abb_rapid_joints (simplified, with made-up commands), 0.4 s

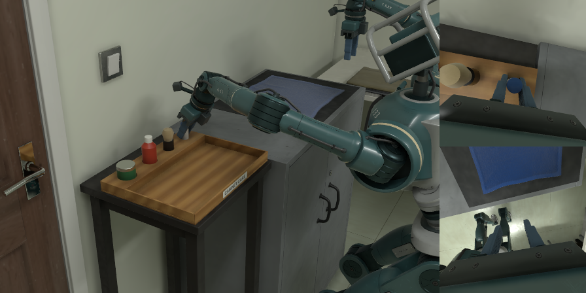R joints 155 59 -113 103 -50 115 -134, 327 -303 219, 0 0 -100, 0 -100 0, 46. L joints 118 30 -120 72 100 -60 38, 661 213 51, 49 -1 -87, -3 -100 -1, 23. Torso joints 258. Base. Camera -221 1447 767, 46 -76 -45, -85 -52 0
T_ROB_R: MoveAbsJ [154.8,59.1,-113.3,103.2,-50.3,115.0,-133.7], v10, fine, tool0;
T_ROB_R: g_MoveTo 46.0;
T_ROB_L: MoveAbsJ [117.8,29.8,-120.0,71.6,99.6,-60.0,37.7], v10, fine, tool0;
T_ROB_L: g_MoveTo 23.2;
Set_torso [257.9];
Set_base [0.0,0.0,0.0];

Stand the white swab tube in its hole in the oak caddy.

T_ROB_L: MoveAbsJ [117.7,29.9,-120.0,71.7,99.5,-59.9,37.8], v10, fine, tool0;
T_ROB_L: g_MoveTo 43.4;
Set_base [0.0,-0.1,0.0];
